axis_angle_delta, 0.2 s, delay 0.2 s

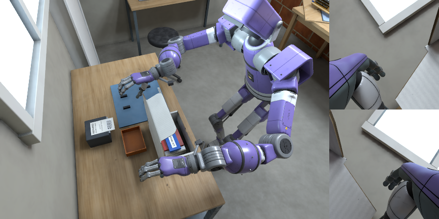R 698 -76 206, 67 3 -74, 74 3 67, 80, tips 15 -1 124, 21 95 125, 4 95 125, -13 95 121. L 740 327 206, 65 -16 -74, -72 18 -67, 81, tips 15 1 124, 21 -95 126, 4 -95 125, -12 -95 122. Base. Camera 797 611 938, -23 -57 -79, -92 39 -2

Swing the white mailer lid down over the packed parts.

right position: -0.2 1.3 0.0; rotation: 0.09 0.02 -1.00 0.5; gripper: 8.1; thumb: 0.0 0.0 0.0; middle: 0.0 0.0 0.0; ring: 0.0 0.0 0.0
left position: -0.3 -1.6 0.0; gripper: 8.1; thumb: 0.0 0.0 0.0; index: 0.0 0.1 0.0; middle: 0.0 0.0 0.0; ring: 0.0 0.0 0.0
base: 0.0 0.0 0.0
